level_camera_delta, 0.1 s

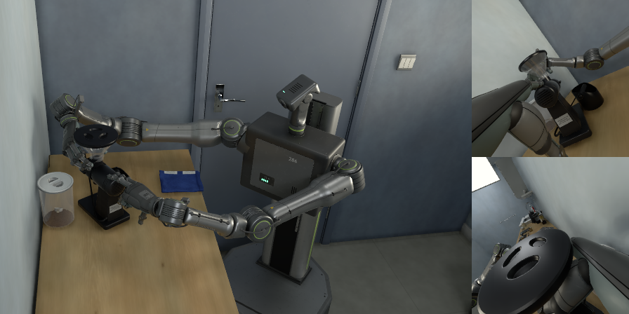R -390 1063 1596, 82 51 -25, -33 6 -94, 81, tips 18 8 148, 28 107 149, 8 107 148, -11 48 74, -25 46 68. L -250 1168 1478, -46 80 38, 63 60 -50, 114, tips 18 13 147, 31 -166 121, 5 -174 129, -12 -48 79, -26 -46 71. Camera 1300, 5 53 84, 100 -10 0

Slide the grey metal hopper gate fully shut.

R498501496500500500496t500500500i500498501m499495501r500500502l500500503 L500510500496501496500t500500500i500501501m504516513r500500501l500500500
